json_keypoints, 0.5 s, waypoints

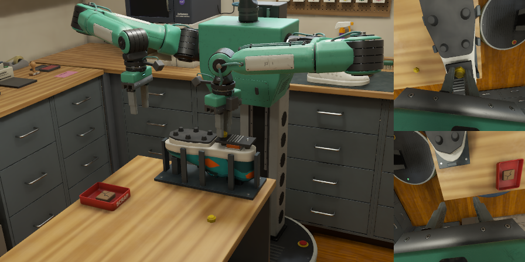R 533 -163 1073, 1 1 -100, 100 9 1, 58. L 507 118 1025, 1 0 -100, -96 27 -1, 21. Base. Camera 1653 691 1547, -80 -47 -37, -49 87 -4
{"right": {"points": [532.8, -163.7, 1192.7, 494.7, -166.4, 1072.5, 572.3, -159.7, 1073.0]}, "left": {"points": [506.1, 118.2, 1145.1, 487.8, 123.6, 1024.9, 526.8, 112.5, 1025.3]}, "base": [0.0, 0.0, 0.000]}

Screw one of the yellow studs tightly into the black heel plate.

{"right": {"points": [532.9, -163.9, 1192.7, 494.8, -166.5, 1072.4, 572.4, -159.9, 1072.9]}, "left": {"points": [506.3, 117.9, 1144.3, 499.0, 123.2, 1024.2, 515.4, 111.6, 1024.4]}, "base": [-0.1, 0.0, 0.000]}
